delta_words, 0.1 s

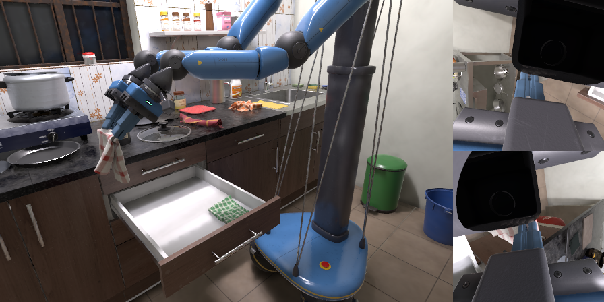R -330 198 705, -40 69 -60, -54 -71 -45, 3. L -281 199 646, -66 69 -30, 54 71 46, 2. Base. Camera 1182, -1 37 93, 100 4 0

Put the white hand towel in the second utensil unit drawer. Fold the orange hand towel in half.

R left 24 up 1 near 18 tipnear 1 tipleft 2 open 3 L left 24 up 1 near 19 tipnear 2 tipleft 2 close 1 B500500500
